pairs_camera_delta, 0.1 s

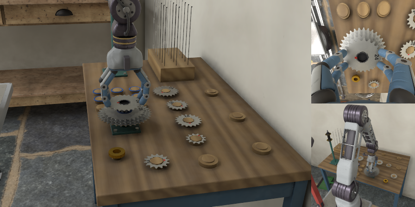R -84 -15 1037, -3 90 44, 98 -6 18, 75, tips 19 -46 147, 18 45 147, -18 44 147, -18 -48 147. Base. Camera 519, 1 -91 -42

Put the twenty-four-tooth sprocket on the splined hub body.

position x=+0 y=+2 z=+1 rotation rx=+0.1 ry=+0.0 rz=+0.0 grip=-14 thumb thumb_x=+0 thumb_y=+4 thumb_z=+0 index index_x=+0 index_y=-8 index_z=+0 middle middle_x=+0 middle_y=-10 middle_z=+0 ring ring_x=+0 ring_y=+12 ring_z=+0 | base forward=+0 left=+0 turn_left=+0.0
